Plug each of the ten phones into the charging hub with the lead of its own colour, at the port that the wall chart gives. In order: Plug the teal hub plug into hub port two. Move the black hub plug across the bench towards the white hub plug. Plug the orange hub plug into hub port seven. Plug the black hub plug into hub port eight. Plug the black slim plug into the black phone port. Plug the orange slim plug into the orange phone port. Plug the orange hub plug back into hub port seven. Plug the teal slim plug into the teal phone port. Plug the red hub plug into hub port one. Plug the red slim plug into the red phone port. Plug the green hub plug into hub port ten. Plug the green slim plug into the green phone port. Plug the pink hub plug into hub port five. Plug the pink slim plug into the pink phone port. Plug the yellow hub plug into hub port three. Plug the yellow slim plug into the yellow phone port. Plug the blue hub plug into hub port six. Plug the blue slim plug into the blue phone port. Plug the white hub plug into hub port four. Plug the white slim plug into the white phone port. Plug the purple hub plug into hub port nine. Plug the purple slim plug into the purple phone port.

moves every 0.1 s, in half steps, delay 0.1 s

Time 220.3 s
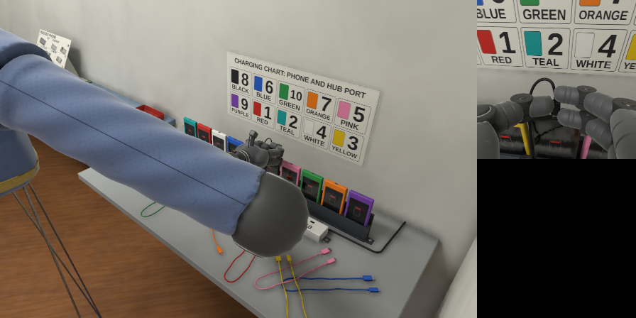C533 R533660510556526579581505442001t500485660i515506661m485512661e513588347

R497502501t500512493
R497496501t500513492i500490493m500488493
hold
hold
hold
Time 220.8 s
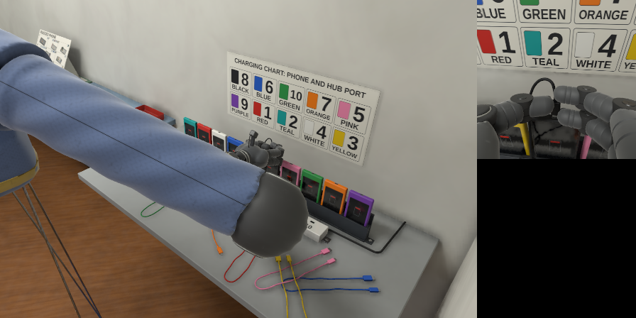C533 R533660511555526579581505442001t500485660i515506661m485512661e513588347

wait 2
R497500501t500517489i500487491m500485491
R497506501t500523483i500482487m500480487
R497514501i500481487m500479487
R497520501
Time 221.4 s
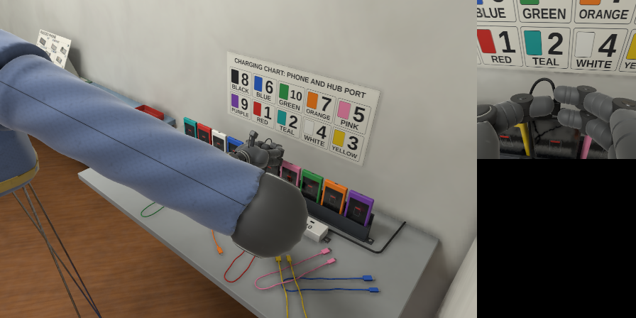C533 R533661511555526579581505442001t500485660i515506661m485513661e513588347

R498524499
R499522497502500505500
R500518500500502504500
R496514503489502499500
